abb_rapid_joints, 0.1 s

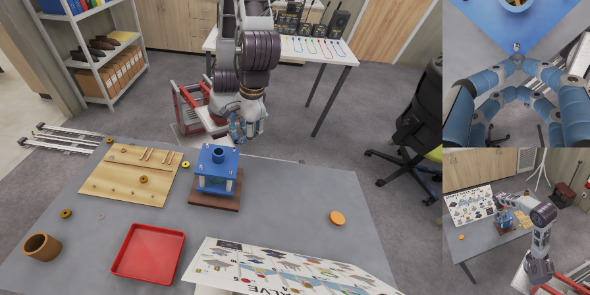R joints 19 3 115 0 63 150, 703 -136 1003, -1 0 -100, -98 -19 1, 5, tips 18 -8 147, 18 13 148, -18 6 145, -18 -6 145. Torso joints 291. Base. Camera 1062 -397 1422, -60 31 -73, 43 90 4
MoveAbsJ [19.1,3.0,114.7,-0.2,62.6,149.8], vmax, fine, tool0;
g_MoveTo 5.0;
Set_thumb [17.9,-7.6,146.9];
Set_index [18.4,13.5,147.6];
Set_middle [-18.4,5.9,145.3];
Set_ring [-18.4,-5.5,145.3];
Set_torso [291.2];
Set_base [0.0,0.0,0.0];

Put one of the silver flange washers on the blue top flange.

MoveAbsJ [19.5,3.3,114.6,-0.2,62.4,149.4], vmax, fine, tool0;
g_MoveTo 0.0;
Set_thumb [18.2,3.6,142.0];
Set_index [18.4,-3.9,140.3];
Set_middle [-18.4,-4.9,140.3];
Set_ring [-18.4,5.2,140.3];
Set_base [-0.1,-0.1,0.0];
